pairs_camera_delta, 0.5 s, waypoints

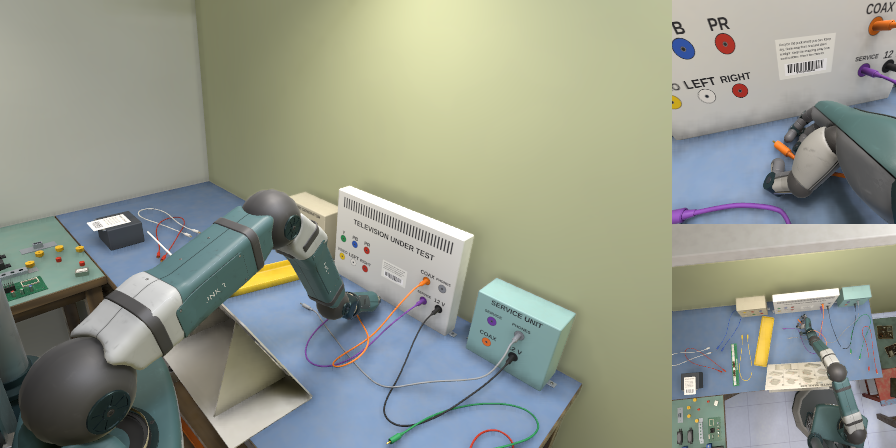R 59 227 1209, -20 32 93, 97 -5 23, 17, tips 18 24 107, 17 69 107, 6 44 74. Base. Camera 720, 5 -90 -43

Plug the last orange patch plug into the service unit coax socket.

position x=-16 y=-1 z=+0 rotation rx=+0.1 ry=-0.8 rz=-0.4 grip=-7 thumb thumb_x=-1 thumb_y=+3 thumb_z=-1 index index_x=+0 index_y=-6 index_z=-1 middle middle_x=+0 middle_y=+0 middle_z=+0 | base forward=+0 left=+0 turn_left=+0.0
